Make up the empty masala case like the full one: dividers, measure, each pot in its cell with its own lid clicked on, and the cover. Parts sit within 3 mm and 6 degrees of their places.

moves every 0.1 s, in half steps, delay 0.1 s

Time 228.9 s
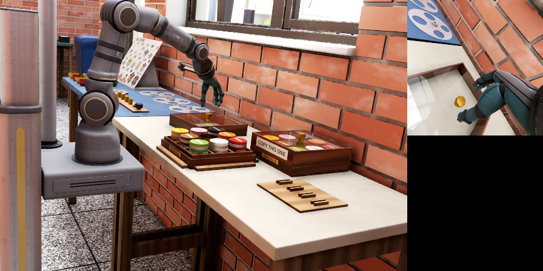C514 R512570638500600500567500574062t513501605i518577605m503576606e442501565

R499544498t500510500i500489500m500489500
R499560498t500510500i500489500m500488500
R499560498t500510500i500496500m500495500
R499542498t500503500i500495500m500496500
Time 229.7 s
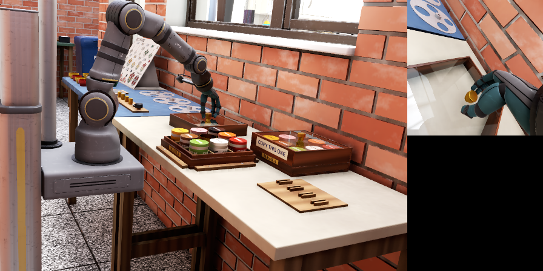C514 R512581638500600500567500574036t513515605i518563605m503563606e446501566

Rt500506499i500496499m500498499
Rt500503500i500496500m500495500
Rt500504500
Rt500503500i500497500m500495500
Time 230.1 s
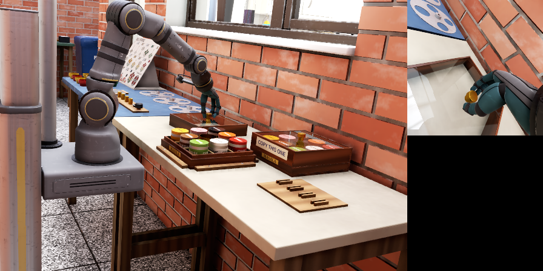C514 R512581638500600500567500574025t513520604i518558605m503558605e446501566

Rt500504500i500496500m500495500
Rt500504500i500496500m500495500
Rt500504500i500501500m500495500
Rt499500500i500499500m500499500
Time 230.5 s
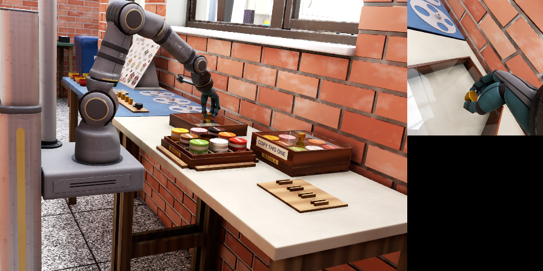C514 R512581638500600500567500574019t513523605i518556605m503553606e446501566

Rt500507498i500495499m500498499
Rt501514496i500490498m500496498
Rt501514496i500490497
Rt501514496i499490497m501495498
hold
Rt501514496
hold
hold
Rt502514496
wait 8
R502490499
R502478499
R500456497
